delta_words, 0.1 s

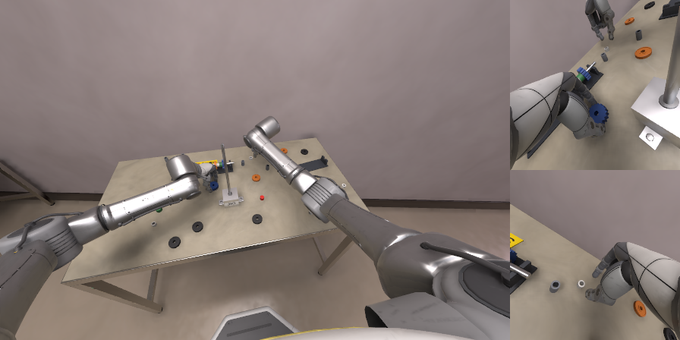R -4 594 703, -9 100 -2, -20 0 98, 15, tips 15 29 135, 16 73 135, 7 47 80, -11 44 72. L -185 626 515, 8 100 -2, -22 0 -98, 26, tips 14 -20 134, 17 -77 136, 7 -47 80, -11 -44 71. Base. Camera 1402, 0 72 70, 100 0 0

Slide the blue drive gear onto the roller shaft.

R right 0t500500500i500500500m500500500r501500500 L right 0 close 16t501484497i502515497m500500497r500500497 B500500500
